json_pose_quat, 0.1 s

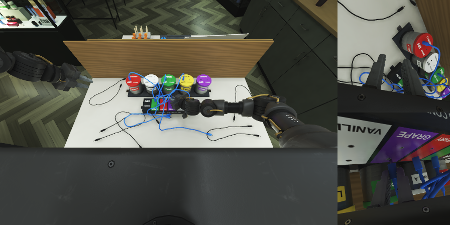R 541 -22 75, 65 49 -58, -59 81 2, 12. L 506 415 265, 43 -26 -86, 54 -69 48, 28. Base. Head 0 63. Camera 110 0 708, 46 0 -89, 0 -100 0
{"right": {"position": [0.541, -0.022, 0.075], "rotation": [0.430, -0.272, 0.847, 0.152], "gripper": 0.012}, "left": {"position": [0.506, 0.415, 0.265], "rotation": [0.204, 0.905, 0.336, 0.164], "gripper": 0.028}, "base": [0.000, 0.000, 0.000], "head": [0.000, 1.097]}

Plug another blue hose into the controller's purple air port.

{"right": {"position": [0.541, -0.023, 0.066], "rotation": [0.423, -0.274, 0.851, 0.149], "gripper": 0.000}, "left": {"position": [0.508, 0.415, 0.264], "rotation": [0.204, 0.905, 0.336, 0.163]}}
